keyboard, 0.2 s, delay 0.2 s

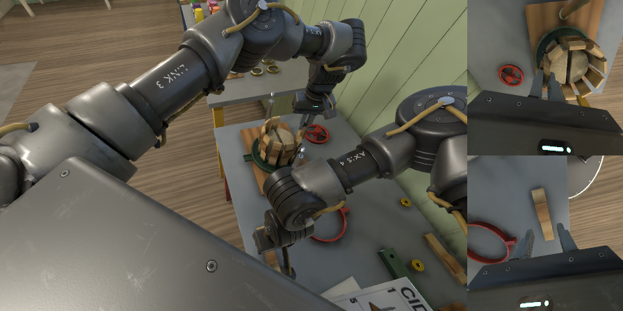R 107 599 111, 0 100 0, -96 0 -28, 46. L 237 491 464, 0 100 0, -100 0 8, 11. Base. Camera 683, 0 82 57, 100 0 0

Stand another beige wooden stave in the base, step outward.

R> d1 f23 L> f8 x11
